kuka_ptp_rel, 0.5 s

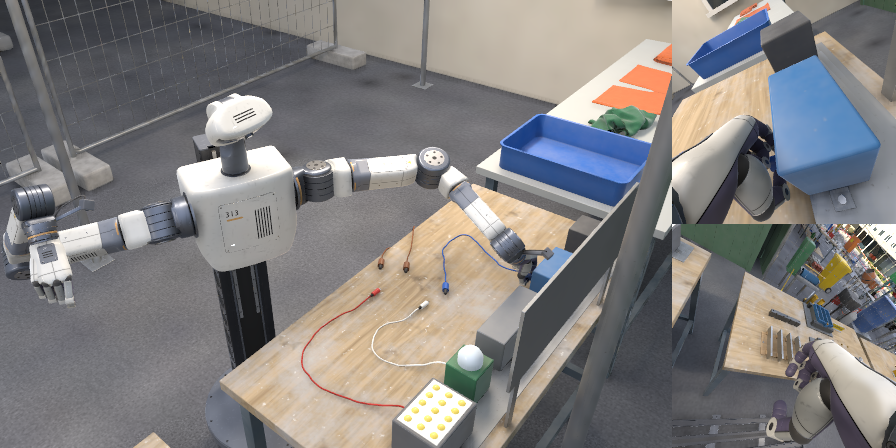R joints -54 79 108 120 99 -105 20, 315 -462 352, 0 0 -100, 100 0 0, 20, tips 17 22 106, 17 71 108, 6 44 75, -10 40 66, -22 39 59. L joints 93 79 -113 73 -122 82 -50, 438 731 33, 18 13 -98, 56 -83 -1, 2, tips 10 -36 104, 18 -60 109, 6 -45 62, -10 -43 56, -22 -42 51. Torso joints 673. Base. Camera 1457 -327 1221, -75 33 -57, 42 91 -3

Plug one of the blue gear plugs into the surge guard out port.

R: PTP_REL {A1 0.16, A2 -0.54, A3 0.14, A4 -0.07, A5 0.16, A6 -0.12, A7 -0.49}
L: PTP_REL {A1 0.95, A2 4.30, A3 0.46, A4 5.93, A5 -2.74, A6 -1.13, A7 -1.79}
L: GRIP(0.0)
